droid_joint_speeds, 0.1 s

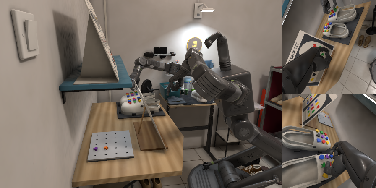R joints 108 29 -78 63 110 -70 -36, 661 -99 124, 3 6 -100, 36 93 7, 14, tips 17 27 106, 17 68 107, 6 43 74, -10 40 66, -21 39 60. L joints 131 51 -75 132 98 -100 63, 377 168 188, -12 18 -98, -95 27 17, 0, tips 32 -78 94, 29 -110 122, 5 -40 64, -10 -38 59, -22 -38 54. Torso joints 133. Base. Camera 458 1252 514, 11 -95 -29, -99 -11 -1

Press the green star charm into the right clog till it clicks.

[-0.04, 0.01, 0.00, 0.02, -0.02, 0.03, 0.00, 0.86, 0.000, 0.000, 0.000, 0.000, 0.000, 0.000, 0.000, 0.000, 0.000, 0.000, 0.000, 0.000, 0.000, 0.000, 0.000, 0.00, 0.00, 0.00, 0.00, 0.00, 0.00, 0.00, 1.00, 0.000, 0.000, 0.000, 0.000, 0.000, 0.000, 0.000, 0.000, 0.000, 0.000, 0.000, 0.000, 0.000, 0.000, 0.000, 0.000, 0.000, 0.000, 0.00]
